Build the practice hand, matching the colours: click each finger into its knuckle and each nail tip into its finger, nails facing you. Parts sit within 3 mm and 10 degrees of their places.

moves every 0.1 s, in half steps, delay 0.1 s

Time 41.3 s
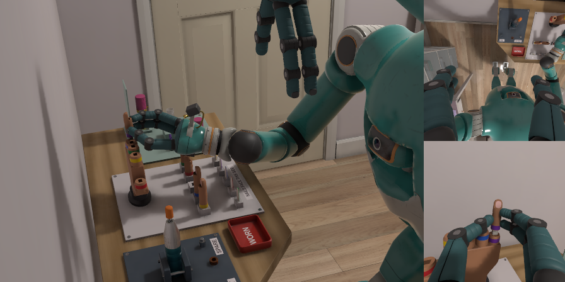C529 R452637509402481509512485598009t500490645i512517646m488516647e543678563 L519570422500600501474500597126t500575645i512426647m488426647e566547376

Re500498500
hold
hold
hold
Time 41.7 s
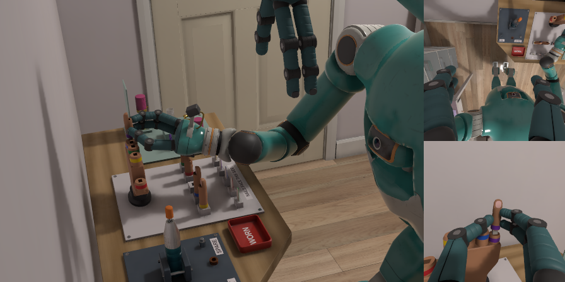C529 R452637509402480509512485598009t500490645i512517646m488516647e543678564 L519570422500600501474500597126t500575645i512426647m488426647e566547376

R500504500m500489496
R500506500t500509497i500496499
R500506500t500507497i500497499
R502504500m500490496
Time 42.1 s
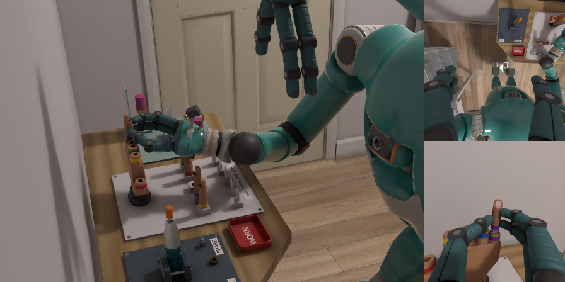C529 R452638509402481509512485598009t500490645i512517646m488516647e543678564 L519570422500600501474500597126t500575645i512426647m488426647e566547376

hold
hold
hold
Rt500504499i500499500m500495499
R500500500t500501500i500500501m500500501
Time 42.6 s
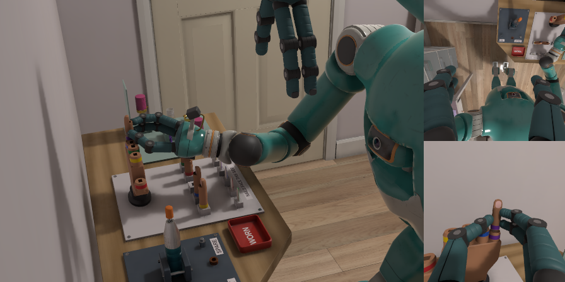C529 R452638509402481509512485598009t500490645i512517646m488516647e544678564 L519570422500600501474500597126t500575645i512426647m488426647e566547376

Rt500498500i500502500m500502500
Rt500497500i500503500m500503500
Rt500496499i500504499m500503499
Rt500487500i500508500m500507500
